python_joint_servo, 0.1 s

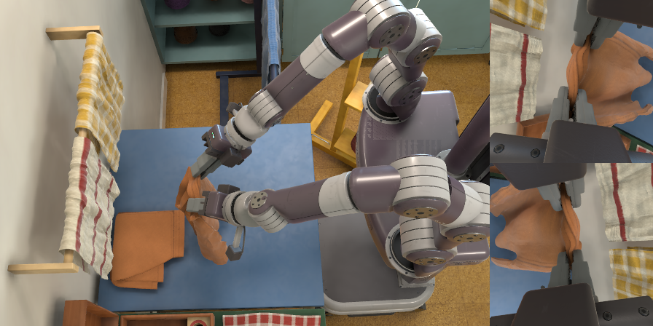R joints -23 2 25 103 -18 1 -56, 528 10 1147, 70 29 -65, 68 -1 73, 8. L joints -5 -10 42 95 71 15 -158, 535 95 1150, 69 -31 -65, -68 2 -73, 11. Torso joints 734. Base. Camera 397 484 2246, 2 -40 -91, -100 5 -5
right.servo_j([-0.403, 0.038, 0.443, 1.790, -0.312, 0.011, -0.980])
right.gripper.move(0.008)
left.servo_j([-0.082, -0.173, 0.724, 1.666, 1.234, 0.269, -2.755])
left.gripper.move(0.011)
torso.move(0.734)
base.move(0.000, 0.000, 0.000)

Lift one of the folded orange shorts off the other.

right.servo_j([-0.400, 0.067, 0.387, 1.827, -0.308, -0.001, -0.986])
right.gripper.move(0.006)
left.servo_j([-0.083, -0.173, 0.725, 1.665, 1.236, 0.268, -2.755])
left.gripper.move(0.009)
